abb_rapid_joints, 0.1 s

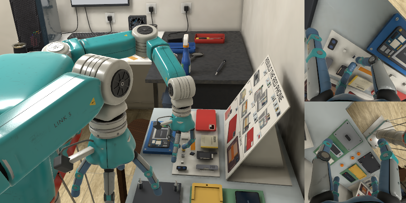R joints 103 95 -70 127 121 -98 -33, 316 -329 285, 0 0 -100, 0 100 0, 126, tips 0 -73 123, 72 0 123, 0 72 123, -72 0 123. L joints 88 46 -88 100 -88 74 -127, 455 144 50, 0 0 -100, -95 31 0, 4, tips 0 10 120, 95 0 110, 0 -7 119, -95 0 110. Torso joints 408. Base. Camera 410 -782 687, -4 89 -45, 100 2 -5
T_ROB_R: MoveAbsJ [102.9,95.1,-70.0,126.9,121.4,-98.4,-33.1], vmax, fine, tool0;
T_ROB_R: g_MoveTo 126.1;
T_ROB_R: Set_thumb [0.0,-72.6,123.2];
T_ROB_R: Set_index [72.4,0.0,123.3];
T_ROB_R: Set_middle [0.0,72.4,123.3];
T_ROB_R: Set_ring [-72.4,0.0,123.3];
T_ROB_L: MoveAbsJ [87.9,45.9,-87.9,99.9,-87.9,74.4,-127.2], vmax, fine, tool0;
T_ROB_L: g_MoveTo 3.5;
T_ROB_L: Set_thumb [0.0,10.4,120.5];
T_ROB_L: Set_index [95.1,0.0,109.6];
T_ROB_L: Set_middle [0.0,-6.5,119.0];
T_ROB_L: Set_ring [-95.1,0.0,109.6];
Set_torso [408.3];
Set_base [0.0,0.0,0.0];

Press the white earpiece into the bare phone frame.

T_ROB_L: MoveAbsJ [87.7,45.2,-88.0,99.2,-88.2,74.1,-127.7], vmax, fine, tool0;
T_ROB_L: g_MoveTo 7.1;
T_ROB_L: Set_thumb [0.0,14.4,123.5];
T_ROB_L: Set_index [96.1,0.0,108.6];
T_ROB_L: Set_middle [0.0,-14.6,123.0];
T_ROB_L: Set_ring [-96.1,0.0,108.6];
